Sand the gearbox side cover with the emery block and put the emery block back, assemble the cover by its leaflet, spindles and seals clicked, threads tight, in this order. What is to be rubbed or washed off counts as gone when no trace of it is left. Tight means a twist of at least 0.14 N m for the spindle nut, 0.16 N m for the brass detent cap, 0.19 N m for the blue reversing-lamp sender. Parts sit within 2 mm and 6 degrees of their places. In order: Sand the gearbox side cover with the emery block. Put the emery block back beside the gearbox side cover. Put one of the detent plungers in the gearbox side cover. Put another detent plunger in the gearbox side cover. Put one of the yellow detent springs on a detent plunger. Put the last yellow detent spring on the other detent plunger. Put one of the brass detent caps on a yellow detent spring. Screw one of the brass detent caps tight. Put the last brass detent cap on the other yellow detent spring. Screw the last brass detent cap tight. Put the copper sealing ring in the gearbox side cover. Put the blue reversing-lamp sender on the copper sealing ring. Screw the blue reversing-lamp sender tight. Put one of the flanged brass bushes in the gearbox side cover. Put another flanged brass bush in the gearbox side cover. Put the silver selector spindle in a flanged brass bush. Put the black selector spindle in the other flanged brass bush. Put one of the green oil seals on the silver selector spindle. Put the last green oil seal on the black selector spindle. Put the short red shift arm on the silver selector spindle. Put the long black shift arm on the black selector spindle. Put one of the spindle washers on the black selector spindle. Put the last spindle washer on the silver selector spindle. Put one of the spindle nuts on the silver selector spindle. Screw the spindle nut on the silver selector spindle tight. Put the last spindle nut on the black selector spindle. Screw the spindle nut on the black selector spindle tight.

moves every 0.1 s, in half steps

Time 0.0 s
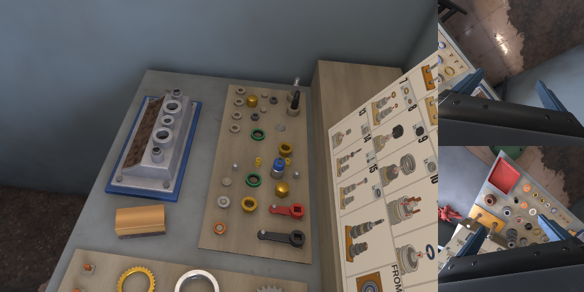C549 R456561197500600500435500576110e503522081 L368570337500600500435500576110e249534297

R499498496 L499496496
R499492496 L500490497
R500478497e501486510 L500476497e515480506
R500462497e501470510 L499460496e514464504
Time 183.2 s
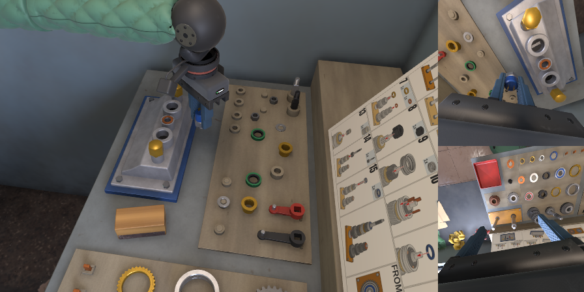C549 R477551199500600500506500600110e429511082 L491622376501600500433501574024e373581421

L436474523500462500500
L440478522500466500500
L444484521500470500500
L452490517498474501500
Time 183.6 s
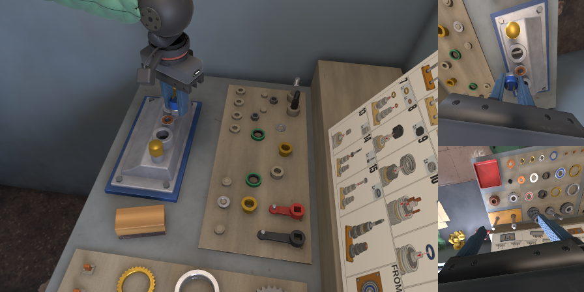C549 R477551199500600500506500600110e429511082 L479618381501600501416500555024e360558427

L466502510498484501500
L481510505500492500500
L488508502500496500500
hold
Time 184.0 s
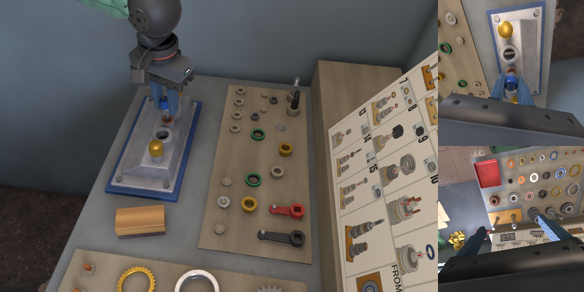C549 R477551199500600500506500600110e429511082 L475620382500600500412500548024e359542428

hold
hold
hold
hold
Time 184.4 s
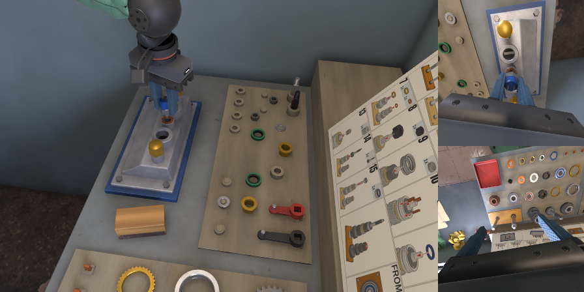C549 R477551199500600500506500600110e429511082 L474620382500600500412500547024e358542428

L496496501
hold
L496500501
L496512501
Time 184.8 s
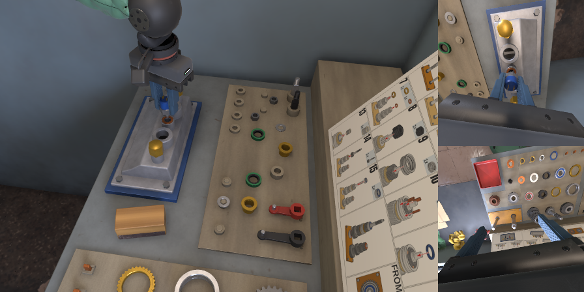C549 R477551199500600500506500600110e429511082 L475621382500600500412500547024e358543428

L496524501
L496524501
L494518500
hold
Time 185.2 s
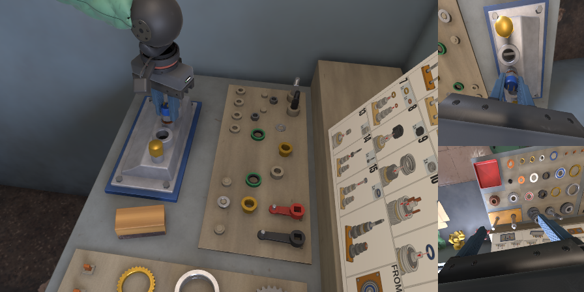C549 R477551199500600500506500600110e429511082 L474625382500600500412500547024e359547428

L496506501
hold
hold
L497500500500544500500
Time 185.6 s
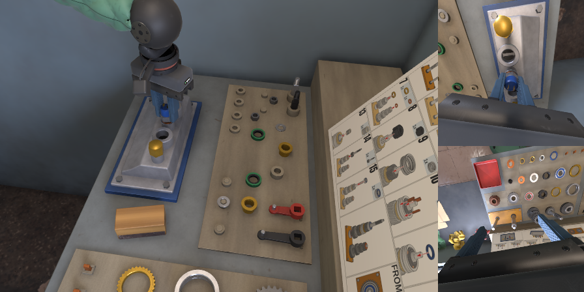C549 R477551199500600500506500600110e429511083 L474626382500600500412500547024e359547428

L497500500500588500500
L497500500500604500500
L497500500500606500500
L497500500500608500500
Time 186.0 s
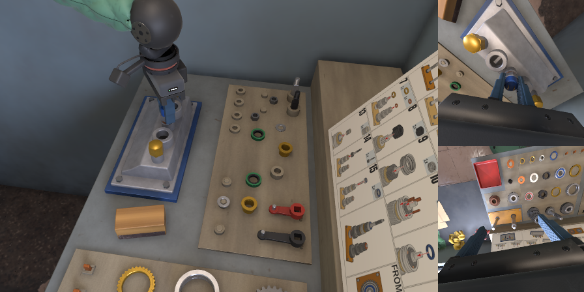C549 R477551199500600500506500600110e429511083 L474626382500600500464500593024e359548428

L497500500499608498500
L498500501499606498500
L498500501500608500500
L498500501500608500500
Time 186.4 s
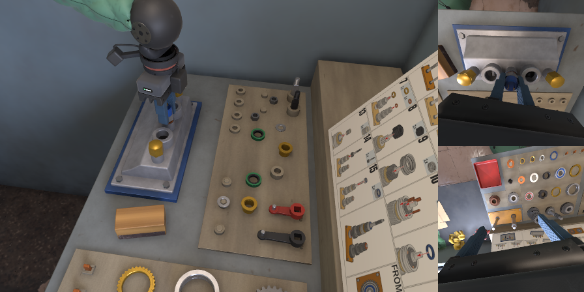C549 R477551199500600500506500600110e429511083 L474626382500600500543500590024e359548428

L497500503499606498500
L497500503500608500500
L497500503500608500500
L498500501500606500500
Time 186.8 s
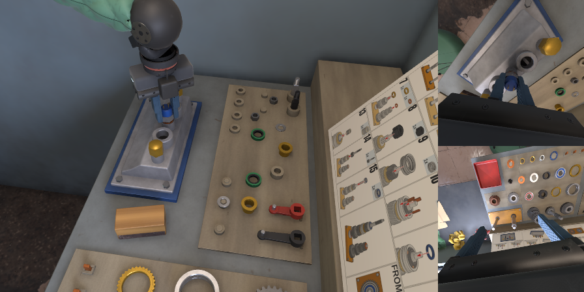C549 R477551199500600500506500600110e429511083 L474626382500600500594500533024e359547428

L498500501500608500500
L500500503500606500500
L500500503500608500500
L500500503499608498500
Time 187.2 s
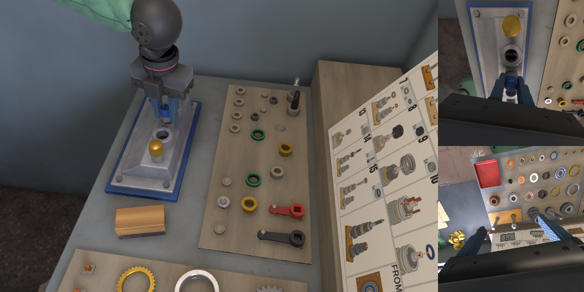C549 R477551199500600500506500600110e429511083 L474626382499600500589501455024e359549428

L500500503499608498500
L500500503500606500500
L500500503500606497500
L500500503500610497500
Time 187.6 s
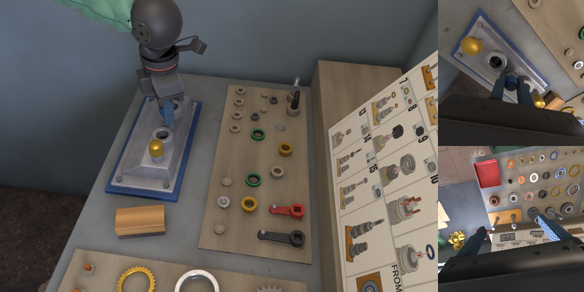C549 R477551199500600500506500600110e430511083 L474626382499600500530500405024e359548428

L500500503500602497500
L501498502500562497500
L501498502500522500500
hold
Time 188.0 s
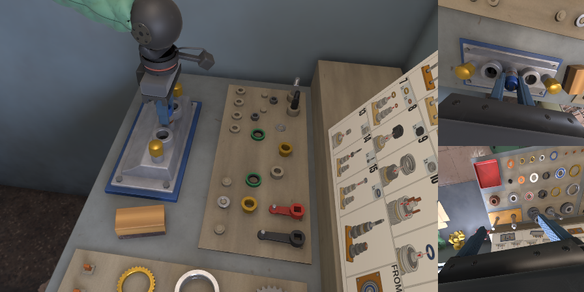C549 R477551199500600500506500600110e429511083 L474626382499600500483500402024e359549428

L501498502500502497500
hold
hold
L501500502500500497510
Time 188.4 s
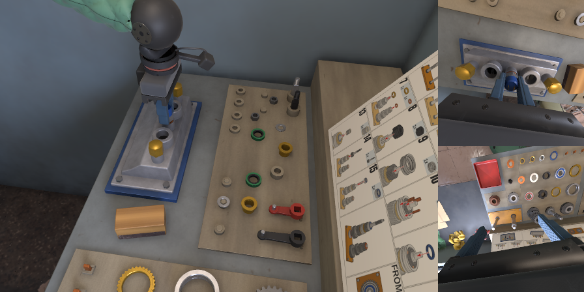C549 R477551199500600500506500600110e429511083 L474626382499600500482500402024e359549428

hold
hold
L496494498
L493492498500492500500
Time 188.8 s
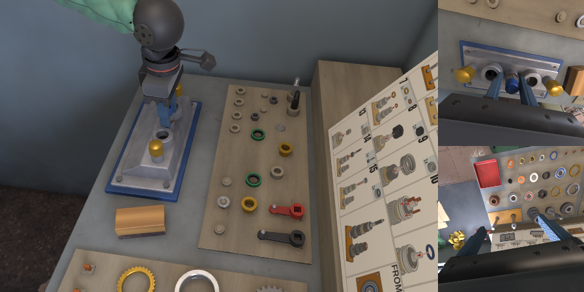C549 R477551199500600500506500600110e429511083 L475627382499600500482500402034e359548428

L493492498500454500500
L496494498502416499500
L497496500502398499500
L497498500500394500500
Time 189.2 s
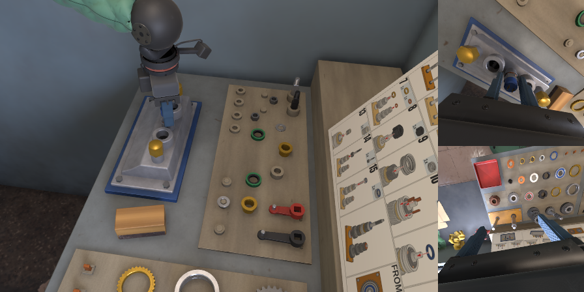C549 R477551199500600500506500600110e429511082 L475626382500600500533500406034e359548428

L496498501500392500500
L496496501500392500500
L496494498500392500500
L496496498500392500500
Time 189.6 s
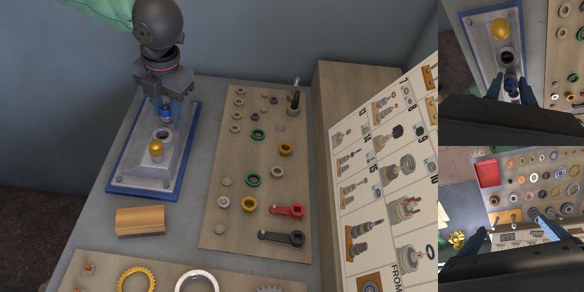C549 R477551199500600500506500600110e429511082 L475626382499600500591500459034e359548428

L496496498500392500500
L496496501502394499500
L496496501502394499500
L497496500500394500500
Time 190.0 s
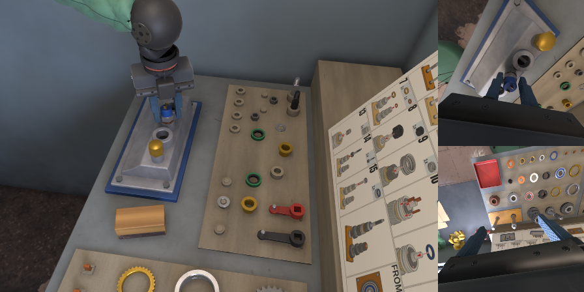C549 R477551199500600500506500600110e429511082 L474626382500600500592500538034e359546428

L496496498500394500500
L496498498500392500500
L497496500500394500500
L497496500500392500500
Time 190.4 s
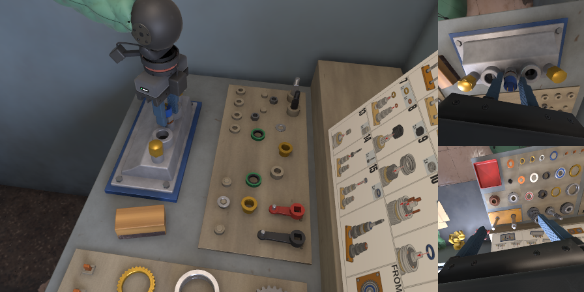C549 R477551199500600500506500600110e429511082 L475627382500600500537500593034e359548428

L496496501500392500500
L494496500500394500500
L496496498500394500500
L496496498500392500500
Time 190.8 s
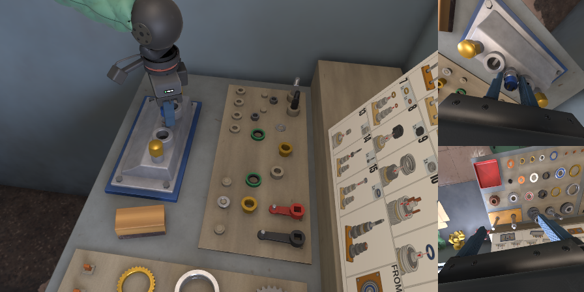C549 R477551199500600500506500600110e429511082 L475626382500600500459500591034e359548428

L496496501502392499500e502538499
L496496501502392499500
L494496500500396500500
L496494498500394500500
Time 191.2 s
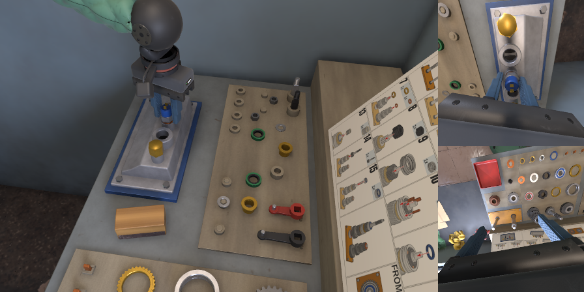C549 R477551199500600500506500600110e429511082 L475627382500600500410500543034e359548428

L496496501500392500500
L496496501502402499500
L494496500502436499500
L496496498
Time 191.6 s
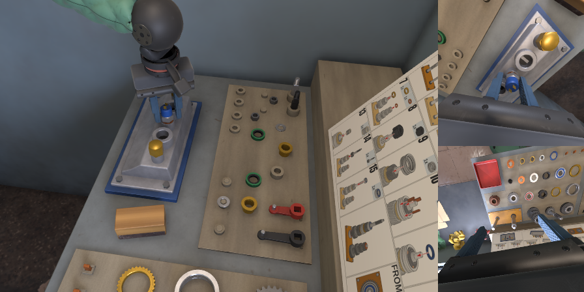C549 R477551199500600500506500600110e429511082 L475627382500600501405500468034e359549428

hold
L496496501499500498500
hold
L494494500
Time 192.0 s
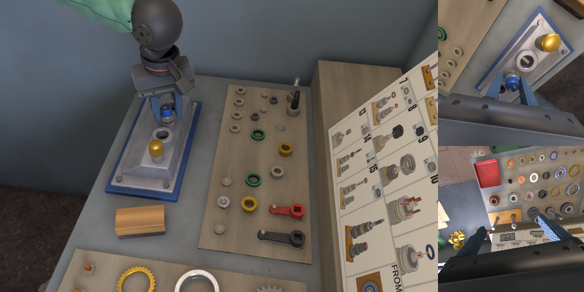C549 R477551199500600500506500600110e429511082 L475627382500600500406500466034e359547428

hold
hold
hold
L493498501
hold
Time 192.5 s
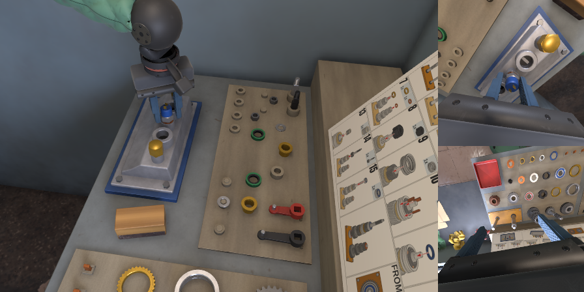C549 R477551199500600500506500600110e429511082 L474627382500600500406500466034e359547428

hold
hold
L496496501500500500466
hold
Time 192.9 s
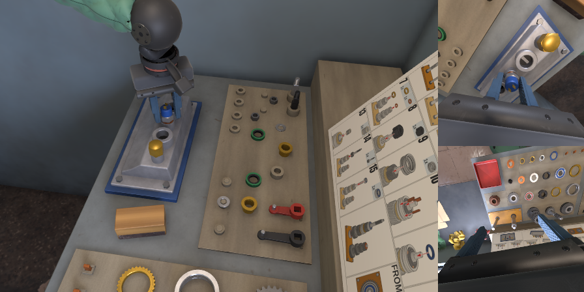C549 R477551199500600500506500600110e429511082 L474627382500600500406500466025e359546428

hold
hold
L497494500502524499500
L497494500502566499500
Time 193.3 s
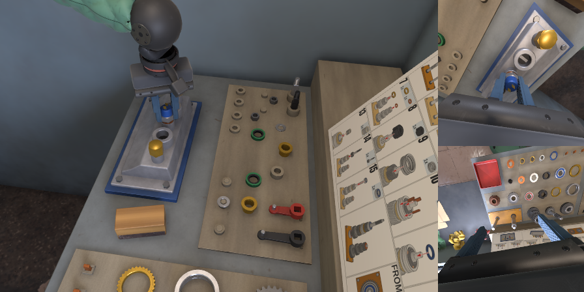C549 R477551199500600500506500600110e429512083 L474627382500600500402500479024e359547428

L497494500500596500500
L497494500500608500500
L497494500502610499500
L496494501500608500500
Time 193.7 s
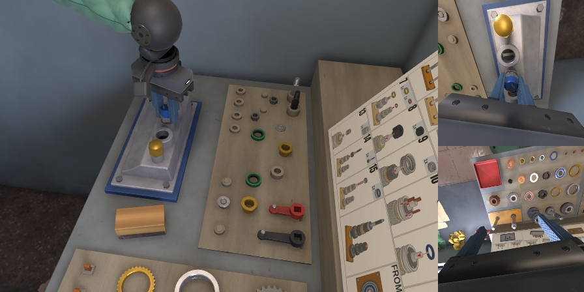C549 R477551199500600500506500600110e429512082 L474627382500600500417500555024e359547428

L496494501500606500500
L496494501499608498500
L496494501500608500500
L496494501500608500500
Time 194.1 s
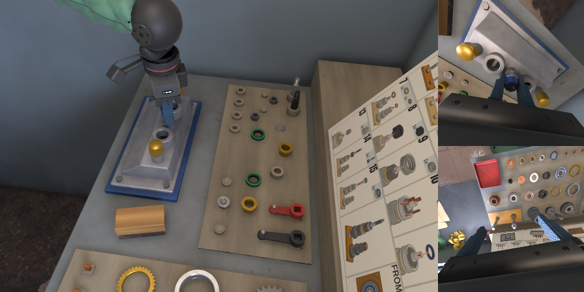C549 R477551199500600500506500600110e429511082 L474627382500600500482500598024e359547428

L496494501500606500500
L496494501500608500500
L494494502500608500500
L494494502500604500500
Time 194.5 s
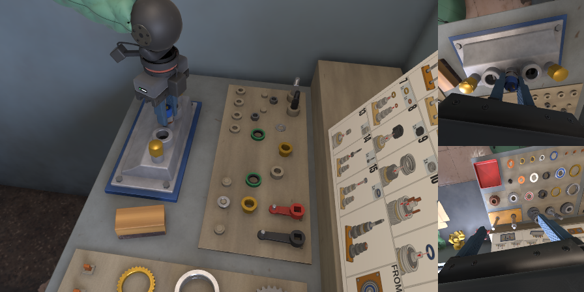C549 R477551199500600500506500600110e429511082 L474627382500600500551500586024e359547428

L495494504500606500500
L495494504500608500500
L495494504500610500500
L495494504500606500500
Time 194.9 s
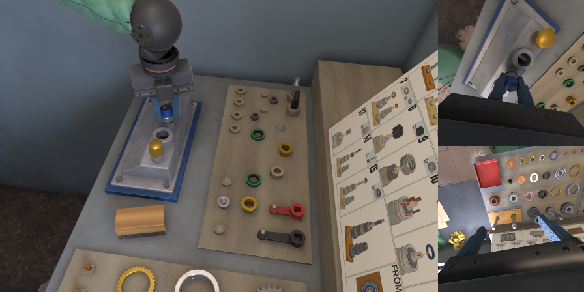C549 R477551199500600500506500600110e429511083 L474627382500600500599500513024e359547428

L497494505500606500500
L497494505500606500500
L497494505500608500500
L498494504502606499500
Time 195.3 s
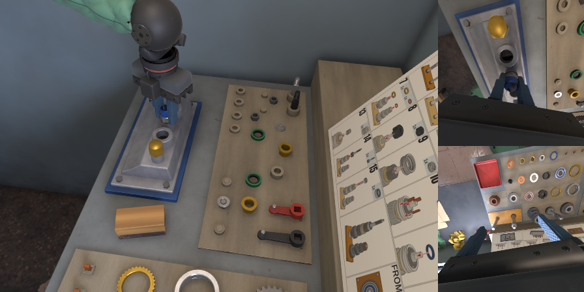C549 R477551199500600500506500600110e429511083 L474627382499600499578500437024e359547428

L498494504502606499500
L498494504502606499500
L498492504502608499500
L498492504500608500500
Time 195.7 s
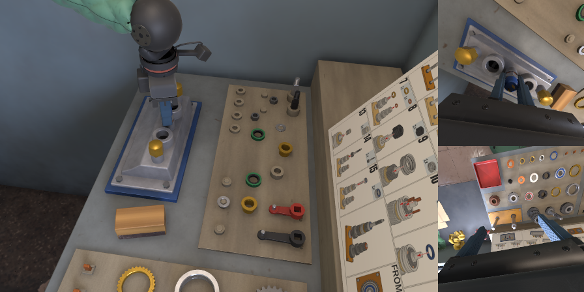C549 R477551199500600500506500600110e429511083 L474627382499600500519500402024e359548428

L498492504499582498500
L500492503500540497500
hold
hold
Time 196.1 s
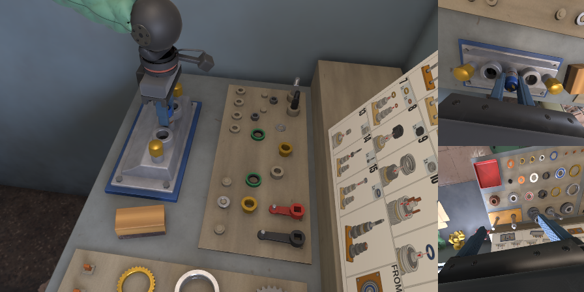C549 R477551199500600500506500600110e429511083 L474627382499600500481500402024e359547428

L500492503502500499510
hold
hold
hold
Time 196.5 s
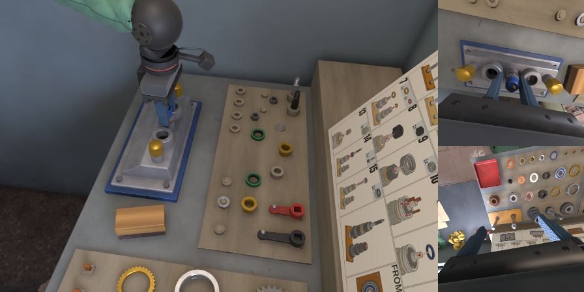C549 R477551199500600500506500600110e429511083 L474627382499600500481500402034e359548428

L496496498500492500500
L496496498500454500500
L494496500500414500500
L494496500502396499500
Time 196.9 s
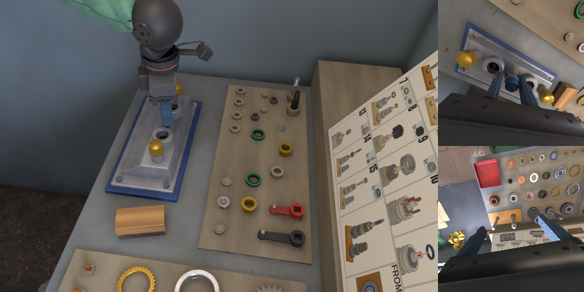C549 R477551199500600500506500600110e429512082 L474627382499600500524500403034e359547428

L496496498502394499500
L496496498500394500500
L497496500500394500500
L497496500500392500500
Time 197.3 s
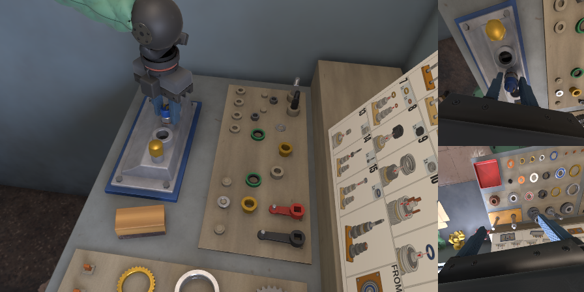C549 R477551199500600500506500600110e429511082 L474627382499600500581500442034e359547428

L497496500500394500500
L494496500500392500500
L494496500502396499500
L496496498502394499500
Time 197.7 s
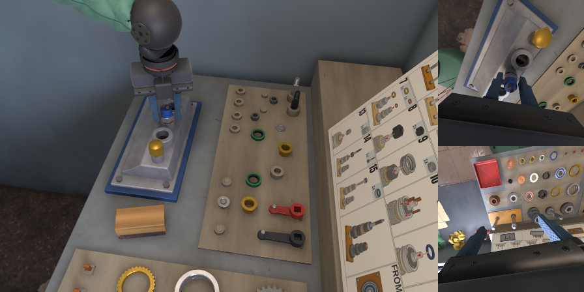C549 R477551199500600500506500600110e429511082 L474627382500600500598500518034e358546428

L497496500500394500500
L497496500500394500500
L497496500500394500500
L494496500500394500500
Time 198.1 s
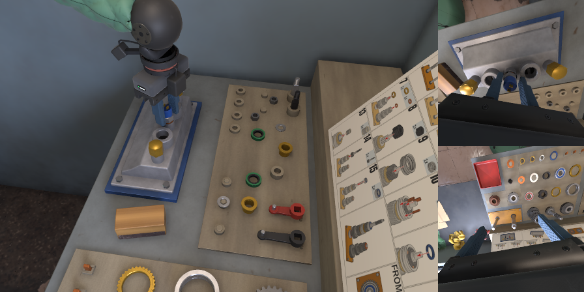C549 R477551199500600500506500600110e429511082 L474627382500600500556500583034e359547428

L494496500500392500500
L497496500500392500500
L497496500500392500500
L497496500500394500500
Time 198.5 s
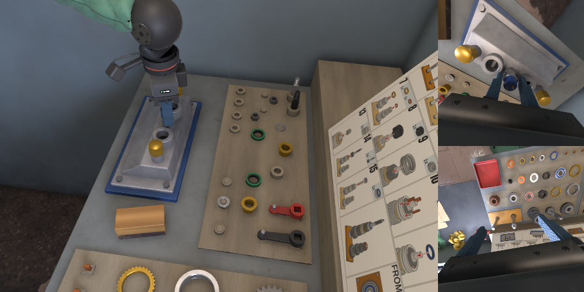C549 R477551199500600500506500600110e429512082 L474627382500600500468500595034e359547428

L496496498502392499500
L496496498502394499500e502540499
L494496500500394500500
L496496501500392500500
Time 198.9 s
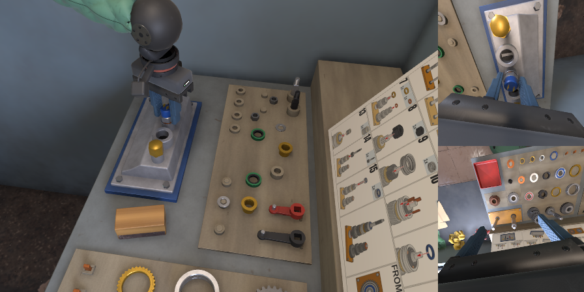C549 R477551199500600500506500600110e429512082 L474627382500600500414500551034e359547428

L496494501500396500500
L494496500500392500500
L494496500502398499500
L496496498502440499500
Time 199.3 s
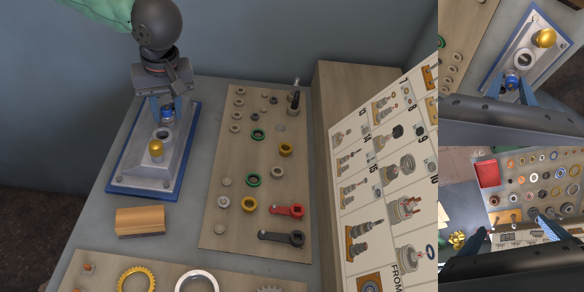C549 R477551199500600500506500600110e429512082 L474627382500600501404500471034e359548428

hold
hold
L496496501499500498500
hold
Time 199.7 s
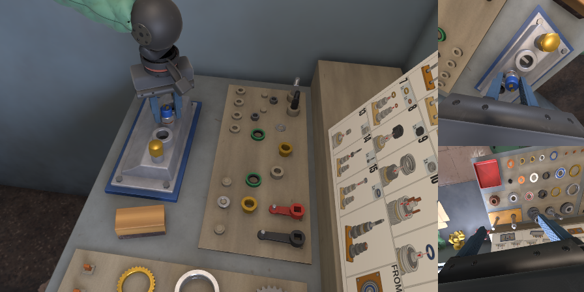C549 R477551199500600500506500600110e429512082 L474627382500600500406500467034e359547428

hold
L494496500500500500466
hold
hold
hold
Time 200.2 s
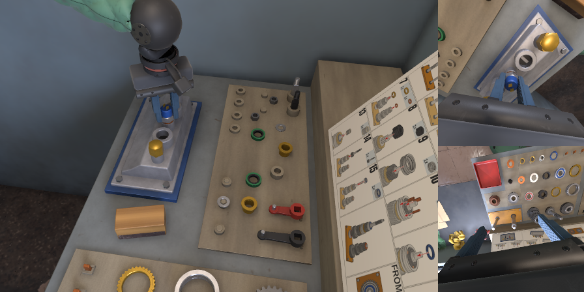C549 R477551199500600500506500600110e429512082 L474627382500600500406500467024e359546428

L497496500502508499500
L497496500502544499500
L497496500500584500500
L497496500500604500500
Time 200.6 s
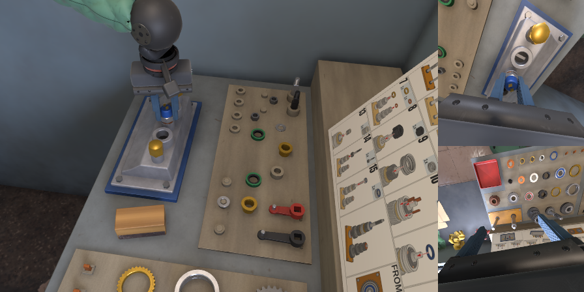C549 R477551199500600500506500600110e429512083 L474627382500600500400500499024e359547428

L497496500500606500500
L496496501500608500500
L496496501499610498500
L496496501500606500500
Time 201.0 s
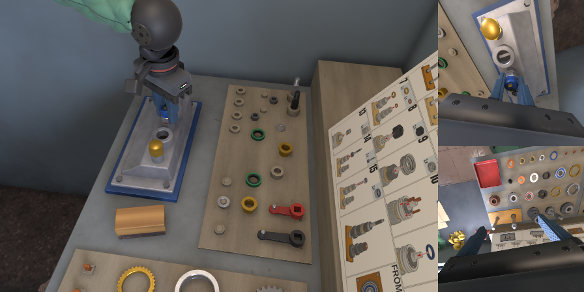C549 R477551199500600500506500600110e429512082 L474627382500600500430500571024e359547428

L496494501500606500500
L496494501500606500500
L496494501500606500500
L496494501500606500500
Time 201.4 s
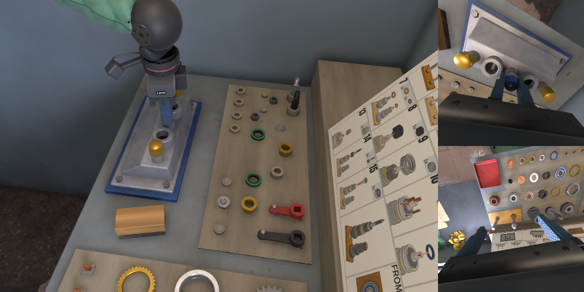C549 R477551199500600500506500600110e429511082 L474627382500600500492500600024e359547428

L494494502500608500500
L494494502500606500500
L495494504500608500500
L495494504500608500500
